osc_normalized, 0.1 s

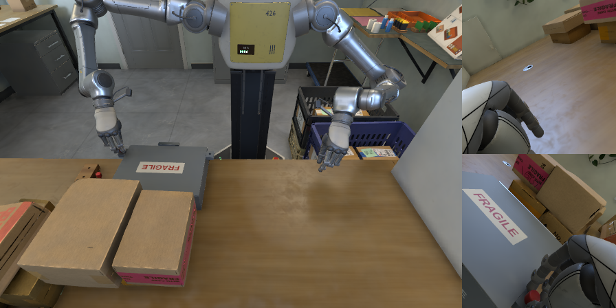R 468 -503 102, 6 2 -100, 96 27 6, 6, tips 17 39 134, 27 65 136, 6 57 133, -11 47 60. L 527 212 94, 13 -23 -96, -98 12 -16, 16, tips 15 -28 134, 16 -73 136, 7 -47 80, -11 -43 72. Base. Camera 1099 -71 682, -72 -3 -69, -3 100 -1

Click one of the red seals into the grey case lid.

[0.000, 0.000, 0.000, 0.000, 0.000, 0.000, 0.88, 0.000, 0.000, 0.000, 0.000, 0.000, 0.000, 0.006, 0.008, -0.001, 0.000, 0.000, 0.000, 0.000, 0.000, 0.000, 0.000, 0.000, 0.000, 0.69, 0.000, 0.000, 0.000, 0.000, 0.000, 0.000, 0.000, 0.000, 0.000, 0.000, 0.000, 0.000, 0.000, 0.000, 0.000]
